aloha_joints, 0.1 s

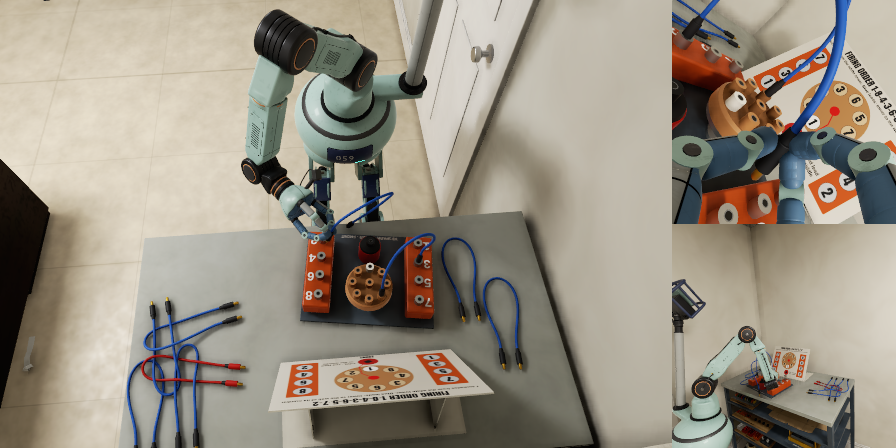R joints 42 33 128 99 87 -95, 448 -97 165, 77 63 -12, 63 -70 32, 6, tips 0 -14 145, 8 8 144, -3 8 142. Torso joints 272. Base. Camera 1010 -122 1213, -49 4 -87, 8 100 0
[0.726, 0.580, 2.230, 1.720, 1.510, -1.664, 0.05, 0.000, -0.014, 0.145, 0.008, 0.008, 0.144, -0.003, 0.008, 0.142, 0.272, 0.000, 0.000, 0.000]

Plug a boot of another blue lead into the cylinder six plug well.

[0.703, 0.683, 2.152, 1.786, 1.552, -1.567, 0.18, 0.000, 0.015, 0.126, -0.022, -0.013, 0.115, 0.021, -0.012, 0.117, 0.272, 0.000, 0.000, 0.000]
